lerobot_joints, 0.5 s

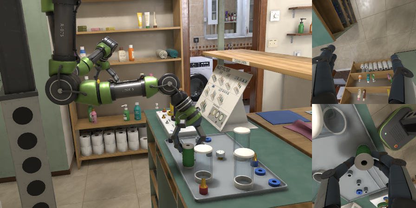R joints 21 -16 110 -15 -58 -156, 387 -363 936, -3 2 -100, -74 67 4, 35, tips 0 -27 145, 12 24 147, -12 25 147. L joints 32 -5 119 -41 -113 -83, 344 461 1051, 17 10 -98, -78 62 -7, 126, tips 0 75 145, 12 -74 147, -12 -74 147. Torso joints 806. Base. Camera -96 -1131 1345, 42 87 -26, 90 -44 -5
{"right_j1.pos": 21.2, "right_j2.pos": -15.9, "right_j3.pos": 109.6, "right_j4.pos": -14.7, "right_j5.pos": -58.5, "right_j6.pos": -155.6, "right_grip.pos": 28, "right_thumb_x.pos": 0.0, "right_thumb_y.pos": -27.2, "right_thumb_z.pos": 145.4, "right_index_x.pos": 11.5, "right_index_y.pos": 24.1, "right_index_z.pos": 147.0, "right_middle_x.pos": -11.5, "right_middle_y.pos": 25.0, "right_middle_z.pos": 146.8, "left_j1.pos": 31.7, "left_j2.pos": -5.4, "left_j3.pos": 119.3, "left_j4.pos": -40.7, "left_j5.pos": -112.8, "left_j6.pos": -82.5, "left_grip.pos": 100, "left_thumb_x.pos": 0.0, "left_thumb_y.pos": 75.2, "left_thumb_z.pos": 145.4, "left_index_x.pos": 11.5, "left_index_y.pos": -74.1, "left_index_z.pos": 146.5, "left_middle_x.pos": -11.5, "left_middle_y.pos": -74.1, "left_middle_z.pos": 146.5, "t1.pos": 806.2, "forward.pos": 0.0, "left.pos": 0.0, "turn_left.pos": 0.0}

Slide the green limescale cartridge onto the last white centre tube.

{"right_j1.pos": 20.3, "right_j2.pos": -15.9, "right_j3.pos": 112.3, "right_j4.pos": -14.8, "right_j5.pos": -61.3, "right_j6.pos": -155.5, "right_grip.pos": 14, "right_thumb_x.pos": 0.0, "right_thumb_y.pos": -11.8, "right_thumb_z.pos": 140.3, "right_index_x.pos": 11.5, "right_index_y.pos": 12.1, "right_index_z.pos": 143.6, "right_middle_x.pos": -11.5, "right_middle_y.pos": 13.8, "right_middle_z.pos": 143.7, "left_j1.pos": 31.7, "left_j2.pos": -5.4, "left_j3.pos": 119.3, "left_j4.pos": -40.7, "left_j5.pos": -112.8, "left_j6.pos": -82.5, "left_grip.pos": 100, "left_thumb_x.pos": 0.0, "left_thumb_y.pos": 75.2, "left_thumb_z.pos": 145.4, "left_index_x.pos": 11.5, "left_index_y.pos": -74.1, "left_index_z.pos": 146.5, "left_middle_x.pos": -11.5, "left_middle_y.pos": -74.1, "left_middle_z.pos": 146.5, "t1.pos": 806.2, "forward.pos": 0.0, "left.pos": 0.0, "turn_left.pos": 0.0}
